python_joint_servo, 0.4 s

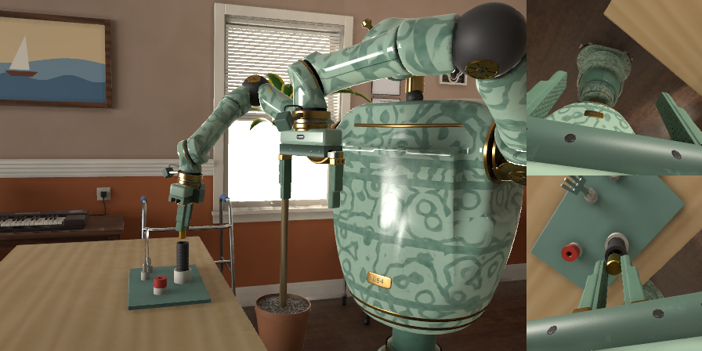R joints 6 121 -33 118 111 -56 95, 315 -528 167, 8 -14 -99, -87 -49 0, 18. L joints 124 10 -97 105 148 -99 121, 348 -18 316, 0 0 -100, 0 -100 0, 110. Torso joints 383. Base. Camera 914 530 432, -64 -76 -10, -77 64 2
right.servo_j([0.106, 2.120, -0.583, 2.067, 1.939, -0.971, 1.665])
right.gripper.move(0.018)
left.servo_j([2.164, 0.180, -1.689, 1.828, 2.578, -1.722, 2.113])
left.gripper.move(0.110)
torso.move(0.383)
base.move(0.000, 0.000, 0.000)

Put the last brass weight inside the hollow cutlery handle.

right.servo_j([0.060, 2.071, -0.585, 2.059, 1.851, -0.940, 1.706])
right.gripper.move(0.000)
